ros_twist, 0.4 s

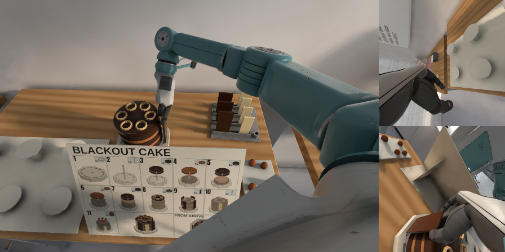R 496 -172 1019, 12 21 -97, -86 51 1, 33, tips 15 14 124, 15 79 125, 7 45 63. L 472 409 1052, -14 48 -87, -97 -26 1, 21, tips 15 -22 124, 16 -72 126, 6 -43 74. Base. Head -31 52. Camera 97 -38 1485, 53 -31 -79, -51 -86 0

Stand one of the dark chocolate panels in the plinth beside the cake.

right_twist: {linear: {x: 0.004, y: 0.003, z: -0.003}, angular: {x: 0.00, y: 0.00, z: 0.00}}
right_gripper: {position: 0.017}
right_thumb: {thumb_x: 0.000, thumb_y: 0.000, thumb_z: 0.000}
right_index: {index_x: 0.000, index_y: 0.000, index_z: 0.000}
right_middle: {middle_x: 0.000, middle_y: 0.000, middle_z: 0.000}
left_twist: {linear: {x: 0.000, y: 0.000, z: 0.000}, angular: {x: 0.00, y: 0.00, z: 0.00}}
left_gripper: {position: 0.021}
left_thumb: {thumb_x: 0.000, thumb_y: 0.000, thumb_z: 0.000}
left_index: {index_x: 0.000, index_y: 0.000, index_z: 0.000}
left_middle: {middle_x: 0.000, middle_y: 0.000, middle_z: 0.000}
cmd_vel: {linear: {x: 0.000, y: 0.000}, angular: {z: 0.000}}
head: {pan: 0.00, tilt: 0.00}
